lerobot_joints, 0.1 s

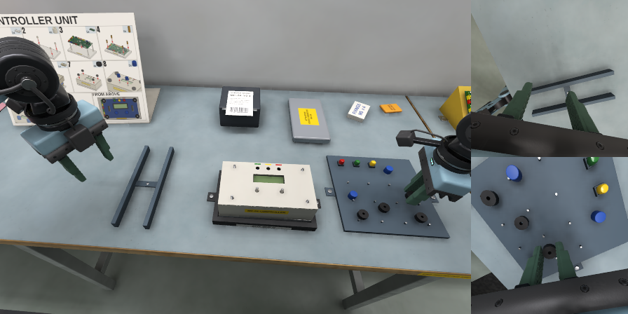R joints 115 64 -99 104 86 -79 -35, 490 -368 847, 1 1 -100, 97 -26 1, 21. L joints 132 61 -108 111 -85 83 -70, 471 319 917, -1 0 -100, 87 -48 -1, 55. Torso joints 394. Base. Head 4 50. Camera 196 5 1293, 64 5 -77, 7 -100 0
{"right_j1.pos": 115.4, "right_j2.pos": 64.3, "right_j3.pos": -98.8, "right_j4.pos": 103.8, "right_j5.pos": 86.1, "right_j6.pos": -78.8, "right_j7.pos": -35.0, "right_grip.pos": 19, "left_j1.pos": 132.1, "left_j2.pos": 60.8, "left_j3.pos": -107.8, "left_j4.pos": 111.1, "left_j5.pos": -85.0, "left_j6.pos": 83.2, "left_j7.pos": -70.1, "left_grip.pos": 50, "t1.pos": 393.5, "forward.pos": 0.0, "left.pos": 0.0, "turn_left.pos": 0.0, "pan.pos": 4.0, "tilt.pos": 49.9}

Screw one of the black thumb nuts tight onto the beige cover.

{"right_j1.pos": 117.1, "right_j2.pos": 64.1, "right_j3.pos": -97.5, "right_j4.pos": 105.8, "right_j5.pos": 87.3, "right_j6.pos": -81.5, "right_j7.pos": -39.9, "right_grip.pos": 0, "left_j1.pos": 132.1, "left_j2.pos": 60.8, "left_j3.pos": -107.8, "left_j4.pos": 111.1, "left_j5.pos": -85.0, "left_j6.pos": 83.2, "left_j7.pos": -70.1, "left_grip.pos": 50, "t1.pos": 393.5, "forward.pos": 0.2, "left.pos": 0.1, "turn_left.pos": 0.0, "pan.pos": 4.0, "tilt.pos": 49.9}
